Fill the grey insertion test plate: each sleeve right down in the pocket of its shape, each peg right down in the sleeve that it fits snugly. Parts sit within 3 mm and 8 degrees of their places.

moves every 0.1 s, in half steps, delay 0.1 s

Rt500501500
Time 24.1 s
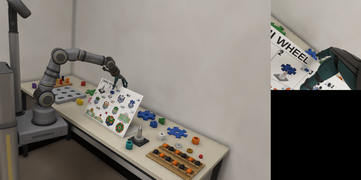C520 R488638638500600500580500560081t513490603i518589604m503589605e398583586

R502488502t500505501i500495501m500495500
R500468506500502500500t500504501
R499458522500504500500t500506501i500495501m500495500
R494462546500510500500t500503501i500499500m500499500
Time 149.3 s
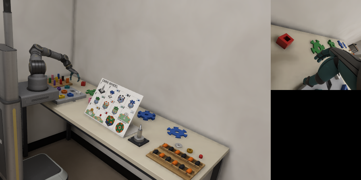C520 R378680776499600499600501494060t513503605i518576605m504575605e315606711

R522498541502418500500
R524498539502418500500
R524498539502418500500
R524500539500420500500
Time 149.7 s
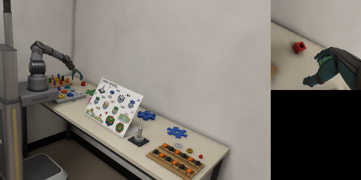C520 R381680782500600499594500533060t513503605i518576605m504575605e318601711

R524500541500420502500
R524502543502420502500
R524500547502418502500
R526500547502418502500
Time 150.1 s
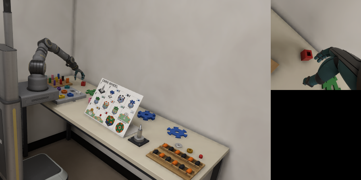C520 R385680788500600498571501571060t513503605i518576605m504575605e332593711

R528500551502418502500
R530498553504422502500
R530500551504428502500
R528502547504440504500
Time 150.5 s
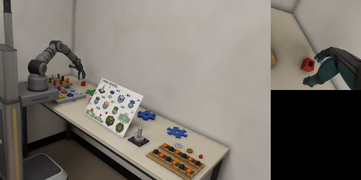C520 R389681796501600498533501595060t513503605i518576605m504575605e355593709

R525516535504454504500
R519526525502470504500
R512526512502484502500
hold
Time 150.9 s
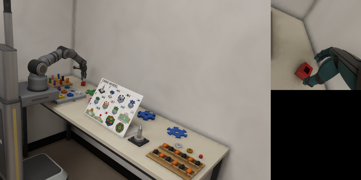C520 R393684802500600499508501600060t513503605i518576605m504575605e368604709

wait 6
R500498498
hold
hold
R500498500
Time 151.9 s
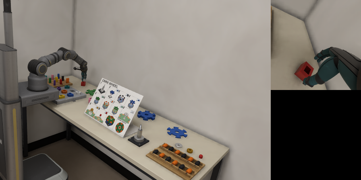C520 R393685803500600500506500600060t513503605i518576605m504575605e370607709

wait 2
R500518498500496500500t500504500i500496500m500495500
R500536498500494500500
R500548498t500504500i500496500
R500546500i500499500m500499500
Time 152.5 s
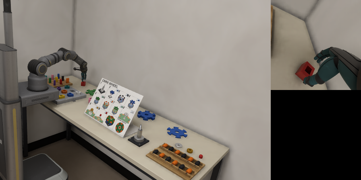C520 R393687803500600500505500600055t513505605i518573605m504572605e370608709

R500532500t500509500i500494500m500497500
Rt500501500i500499500m500499500
Rt500508500i500494500m500496500
R500500498t500497500i500501500m500501500
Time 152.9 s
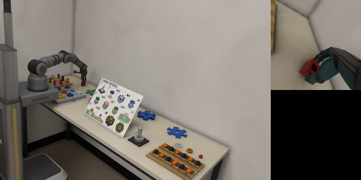C520 R393693803500600500504500600046t513511605i518569606m504569605e371613710

hold
Ri500503500
Rt500507500i500493500m500494501
Rt500511500i500488500m500488501
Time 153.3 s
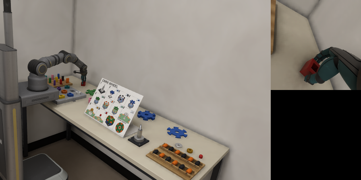C520 R393694803500600500504500600048t513509605i518569606m504570605e371613710

Rt500511500m500488500
Rt500504499i500497499m500498499
Rt501512497i500494498m500499498
Rt501521495i500490497m500497498
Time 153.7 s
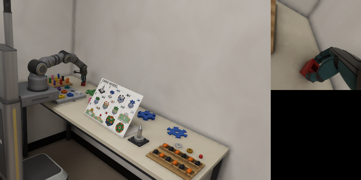C520 R393694803500600500504500600035t513514605i518562606m504562606e371613710

R498488494500498500500t502522494i499487497m500494498
R492468488500496500500t502522494i499485496m500492498
R483444469500490500500i499484496
R468424447500484500500
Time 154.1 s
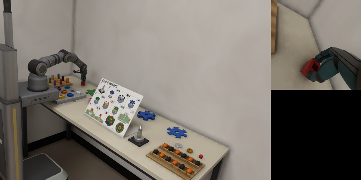C520 R391690801500600500502500600033t513517604i517562605m504563605e371608709

R455422424500474500500
R442434408500466502500
R434454393500458502500
R425472379498450502500
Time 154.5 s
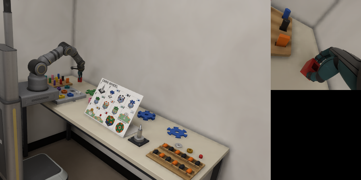C520 R384680791500600500489500599033t513517604i517562605m504563605e373595701

R417484369498440500500
R413488362498434500500
R411492362500430502500
R414494360500428502500
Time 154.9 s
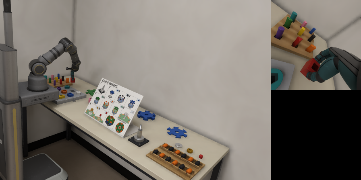C520 R371677770501600500458500591033t513517604i517562605m504563605e379584687

R412496360500428502500e521478429
R414498360498430502500
R412498360498432502500
R412498360498436502500
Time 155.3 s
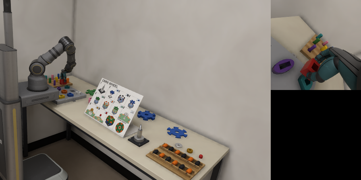C520 R355677746501600500424500565033t513517604i517562605m504563605e383579672

R417504367498442502500
R423514377498452502500
R438528399498464502500
R455538428500476502500
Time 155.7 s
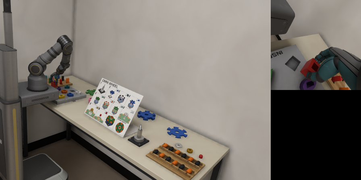C520 R342679726500600500409500541033t513517604i517562605m504563605e383577665

R474536459500486502500
R489524482
hold
R500502498
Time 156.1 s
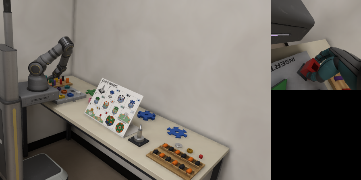C520 R338683721500600500406500535033t513517604i517562605m504563605e385579666

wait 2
R500502500
R502506500498500500500
R502508500
R504510500
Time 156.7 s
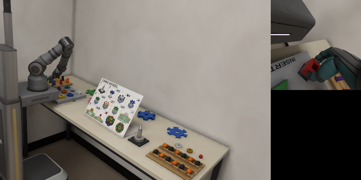C520 R338684720500600500406500535033t513517604i517562605m504563605e386579666

R502510500498500500500
R502512500
R500514500
R502514500
